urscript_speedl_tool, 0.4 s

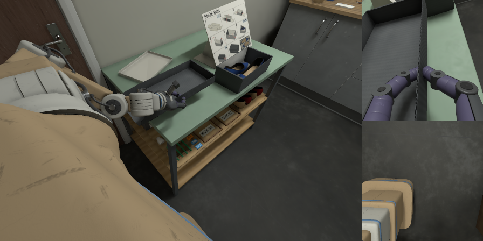R 511 410 -89, 15 98 13, 65 0 -76, 126, tips 0 -102 126, 0 101 129. L 1 466 513, 50 52 69, 67 27 -69, 0, tips 0 6 145, 0 -6 146. Base. Head 49 50. Camera 1372, 0 77 64, 100 0 0

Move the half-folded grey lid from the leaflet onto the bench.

speedl(in_tool([0.000, 0.001, 0.000, 0.00, 0.00, 0.00]), a=5) # right
rq_move(0) # right
set_thumb([0.000, 0.000, 0.000]) # right
set_index([0.000, 0.000, 0.000]) # right
speedl(in_tool([-0.007, 0.235, -0.022, -0.01, 0.00, -0.04]), a=5) # left
rq_move(255) # left
set_thumb([0.000, 0.000, 0.000]) # left
set_index([0.000, 0.000, 0.000]) # left
set_base([0.000, 0.000, 0.000])
set_head([0.00, 0.00])
